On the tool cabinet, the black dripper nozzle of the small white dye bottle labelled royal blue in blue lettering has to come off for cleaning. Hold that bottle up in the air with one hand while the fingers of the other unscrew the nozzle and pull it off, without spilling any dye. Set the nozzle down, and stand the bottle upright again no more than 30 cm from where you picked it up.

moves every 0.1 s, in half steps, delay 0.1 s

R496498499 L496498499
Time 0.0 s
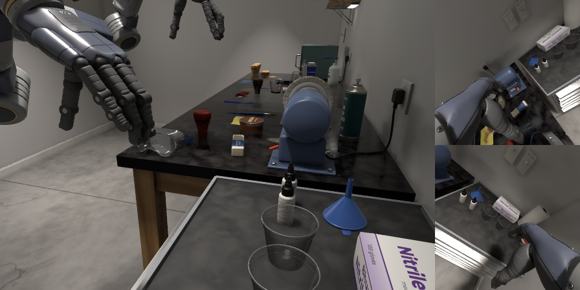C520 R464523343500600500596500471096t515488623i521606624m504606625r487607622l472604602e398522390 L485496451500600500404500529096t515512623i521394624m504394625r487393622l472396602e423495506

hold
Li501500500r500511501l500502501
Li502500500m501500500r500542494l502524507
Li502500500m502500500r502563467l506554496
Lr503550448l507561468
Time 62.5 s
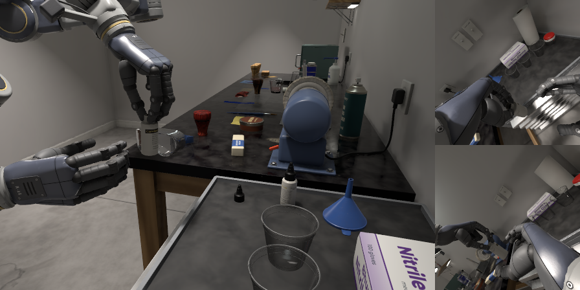C520 R452540366550492586586493450062t515509625i521585625m504585625r488586622l472588609e377524403 L471529382502600500409502541008t513465624i523442625m506442626r490458556l478458551e449477472

R478504462e501530477 L588502491499500502500e506512487
R487502481e494522486 L590506491t503485495r500499500e510516482
L590510491e511520478
R498498499 L590510491e511516470
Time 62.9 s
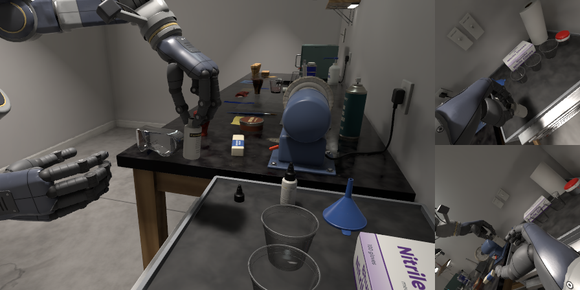C520 R448540359550492586586493450062t515509625i521585625m504585625r488586622l472588609e378530399 L494531379499600500409500541008t514465624i523442625m506442626r490457556l478458551e451480468

L590510491e513518462
L591508489e512518460
R496498499 L591510489
L586520490
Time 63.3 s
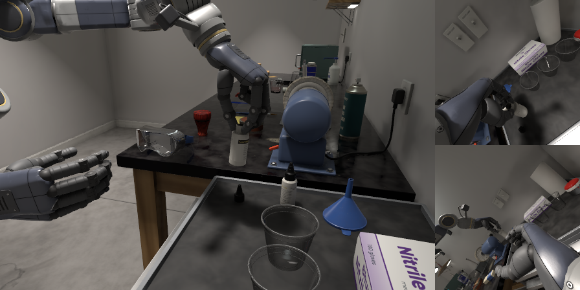C520 R448540359550492586586493450062t515509625i521585625m504585625r488586622l472588609e378530399 L515534378499600500409499541008t514465624i523442625m506442626r490457556l478458551e454484459

L580532490
L565556492
L545572495e502540457
L525576495e498536470
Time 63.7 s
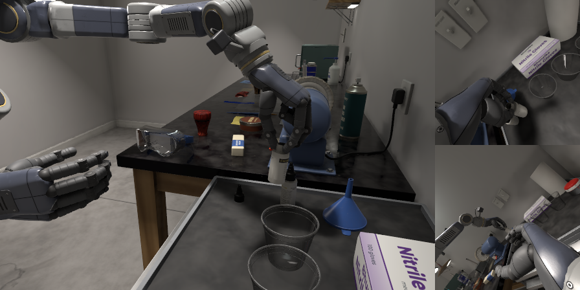C520 R448540359550492586586493450062t515509625i521585625m504585625r488586622l472588609e378530399 L530546377499600500409499541008t514465624i523442625m506442626r490457556l478458551e455492448

L509572497e498536479
L501556498
L498536499
L496518499
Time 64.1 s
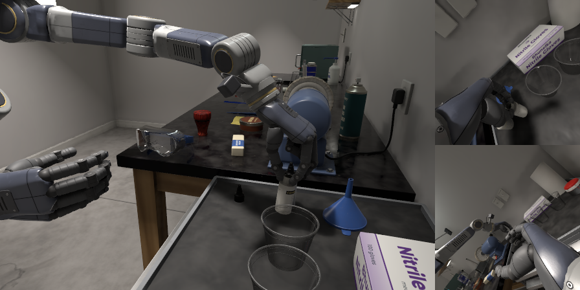C520 R448540359550492586586493450062t515509625i521585625m504585625r488586622l472588609e378530399 L532558376500600500409500541008t514465624i523442625m506442626r490457556l478458551e455497446

hold
hold
hold
hold
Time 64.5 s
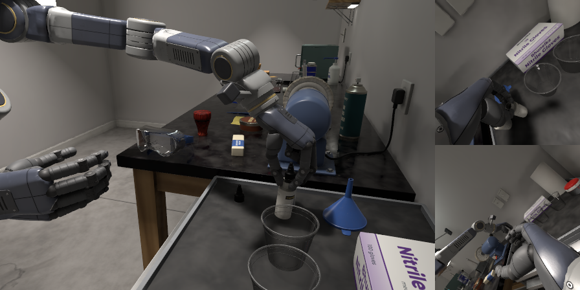C520 R448540359550492586586493450062t515509625i521585625m504585625r488586622l472588609e378530399 L532559376500600500409500541008t514465624i523442625m506442626r490457556l478458551e455499445

hold
L498496501
hold
hold
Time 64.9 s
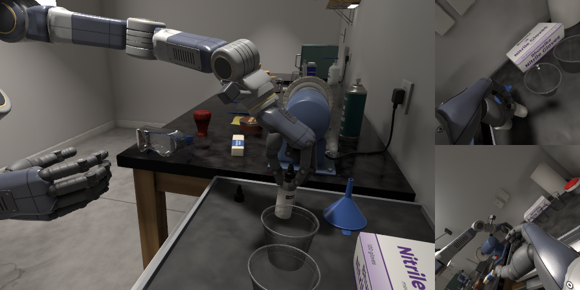C520 R448540359550492586586493450062t515509625i521585625m504585625r488586622l472588609e378530399 L532559376500600500409500541008t514465624i523442625m506442626r490457556l478458551e455499446

hold
L496500499501500498500
L494504498501500496500
L494506498502500494500t504485495i499508497
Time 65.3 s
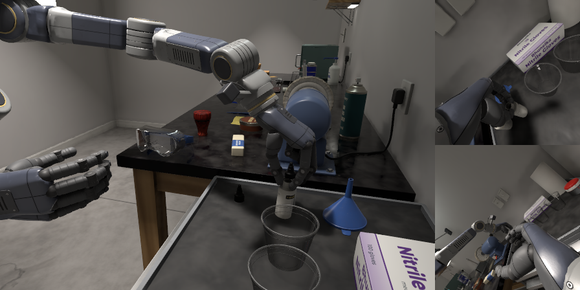C520 R448540359550492586586493450062t515509625i521585625m504585625r488586622l472588609e378530399 L532560376501600500409501541008t514465624i523442625m506442626r490457556l478458551e455499446

L496508499502500492500
L496508499502500492500
L496508499502500494500
L496508501503500497500
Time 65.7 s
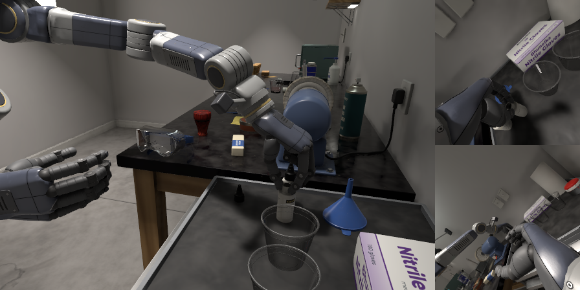C520 R448540359550492586586493450062t515509625i521585625m504585625r488586622l472588609e378530399 L532562376506600501409505541008t515465624i524442625m506443625r490457556l478458551e455500447

L496506501
L496504499501500498500
L498504499
L498504499
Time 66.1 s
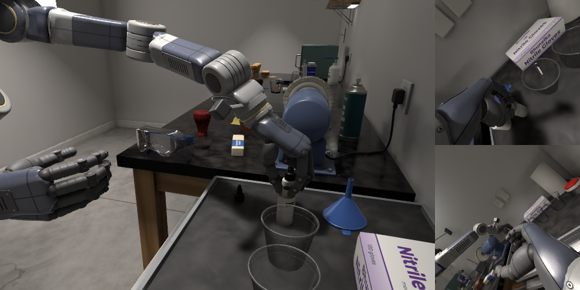C520 R448540359550492586586493450062t515509625i521585625m504585625r488586622l472588609e378530399 L532563376508600502409506541008t515465624i524442625m506443625r490457556l478458551e455500447

L498498499t502484495i498508497m500507497
hold
hold
L496498499
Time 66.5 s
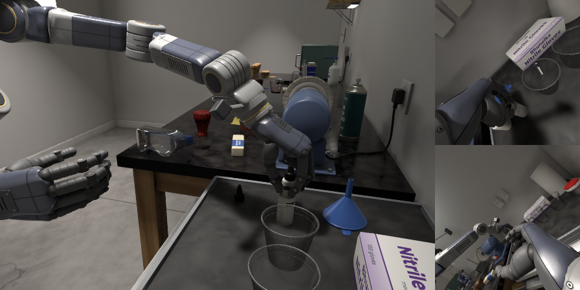C520 R448540359550492586586493450062t515509625i521585625m504585625r488586622l472588609e378530399 L532563376507600502409506541008t515465624i524442625m506443625r490457556l478458551e455500447

hold
hold
Lt502486495i498507497m500506497
Lt501494498i499503499m500503499
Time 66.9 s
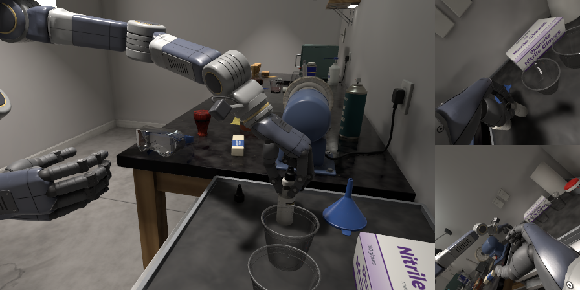C520 R448540359550492586586493450062t515509625i521585625m504585625r488586622l472588609e378530399 L532563376507600502409506541008t515465624i524442625m506443625r490457556l478458551e455500447

Lt500501500i500499500m500499500
Lt500502500i500498500m500498500
Lt500503500i500497500m500497500
Lt500503500i500497500m500496500
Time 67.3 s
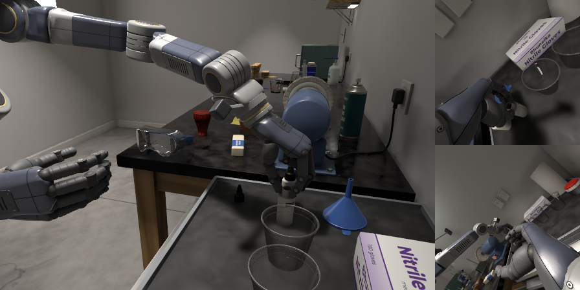C520 R448540359550492586586493450062t515509625i521585625m504585625r488586622l472588609e378530399 L532563376507600502409506541013t514468624i524440625m506440625r490457556l478458551e455500447

Lt500509500i500491500m500490500r500502502l500501501
L496496499t501512500i500487500m500487500r500501504l501502505
L496482501l500501503
L496462501r500501506l501501506
